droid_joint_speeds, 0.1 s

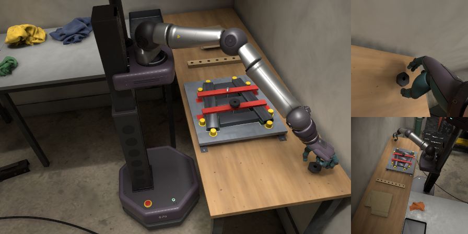R joints 32 85 -34 42 72 31 -50, 627 -488 898, 0 0 -100, 86 -51 0, 62, tips 15 8 124, 24 85 125, 6 85 125, -10 41 66, -22 39 60. Torso joints 828. Base. Camera 48 -1070 1804, 6 71 -70, 99 -14 -6

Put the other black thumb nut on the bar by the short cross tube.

[0.01, 0.05, -0.01, -0.05, 0.00, -0.01, 0.02, 0.35, 0.000, 0.000, 0.000, 0.000, 0.000, 0.000, 0.000, 0.000, 0.000, 0.000, 0.000, 0.000, 0.000, 0.000, 0.000, 0.000, 0.000, 0.000, 0.00]
